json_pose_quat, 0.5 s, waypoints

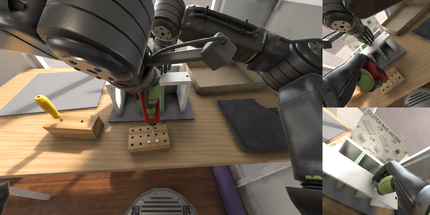R 513 13 202, 1 1 -100, 100 7 1, 1, tips 16 40 122, 21 55 123, 4 57 124, -13 62 121, -28 64 109. L 310 23 230, -1 -2 -100, -100 2 1, 36, tips 15 -21 124, 21 -72 126, 4 -72 125, -13 -68 122, -27 -68 109. Base. Head 0 47. Camera 99 1 453, 68 0 -73, 0 -100 0
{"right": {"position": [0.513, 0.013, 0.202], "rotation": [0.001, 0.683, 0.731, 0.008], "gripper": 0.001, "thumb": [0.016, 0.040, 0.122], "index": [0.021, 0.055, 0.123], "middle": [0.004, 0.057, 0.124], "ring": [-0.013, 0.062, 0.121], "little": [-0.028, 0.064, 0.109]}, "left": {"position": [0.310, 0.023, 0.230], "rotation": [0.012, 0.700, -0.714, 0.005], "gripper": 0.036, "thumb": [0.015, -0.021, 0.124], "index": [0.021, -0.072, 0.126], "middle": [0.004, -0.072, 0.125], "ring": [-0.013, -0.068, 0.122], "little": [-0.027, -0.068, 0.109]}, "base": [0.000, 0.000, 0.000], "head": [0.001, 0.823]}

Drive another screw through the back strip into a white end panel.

{"right": {"position": [0.512, 0.012, 0.191], "rotation": [0.000, 0.683, 0.730, -0.001], "gripper": 0.012, "thumb": [0.015, 0.034, 0.124], "index": [0.021, 0.061, 0.125], "middle": [0.004, 0.060, 0.125]}, "left": {"position": [0.309, 0.016, 0.227], "rotation": [0.020, 0.699, -0.715, 0.004], "gripper": 0.021, "thumb": [0.016, -0.054, 0.113], "index": [0.020, -0.052, 0.120], "middle": [0.004, -0.062, 0.122], "ring": [-0.012, -0.063, 0.120]}, "head": [-0.001, 0.822]}
